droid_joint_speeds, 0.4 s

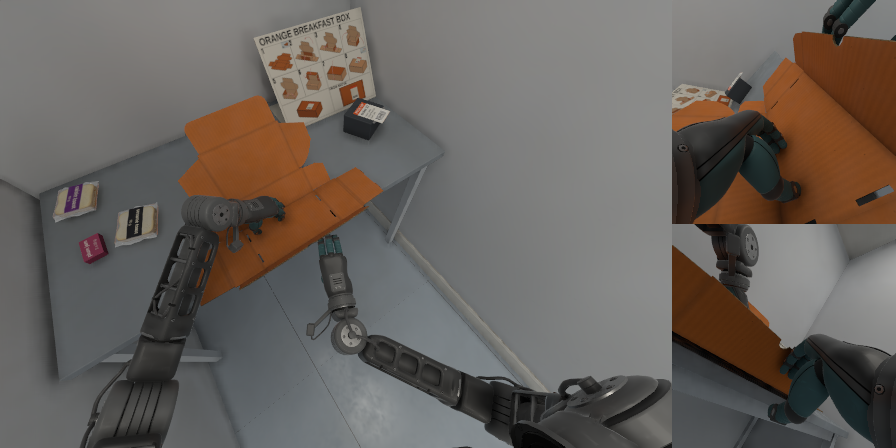R joints -13 14 -40 116 -85 -56 82, 469 -107 831, 79 -19 -58, 56 -13 81, 48, tips 15 14 124, 21 78 125, 4 78 125, -12 80 122. L joints 44 12 -41 77 52 -70 -40, 620 8 822, 17 4 -98, -29 96 -1, 54, tips 15 -12 124, 20 -82 125, 4 -81 125, -13 -82 122. Torso joints 288. Base. Camera 221 -27 1435, 45 -20 -87, -41 -91 0

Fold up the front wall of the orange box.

[0.46, 0.00, 0.08, 0.02, 1.19, -0.07, -0.79, 0.46, 0.000, 0.000, 0.000, 0.002, 0.005, 0.001, 0.002, 0.003, 0.001, 0.000, 0.000, 0.000, 0.00, 0.00, 0.00, 0.01, 0.00, 0.00, 0.00, 0.41, 0.000, 0.000, 0.000, 0.003, -0.001, 0.001, 0.000, 0.000, 0.000, 0.000, 0.000, 0.000, 0.001, 0.000, 0.000, 0.000]
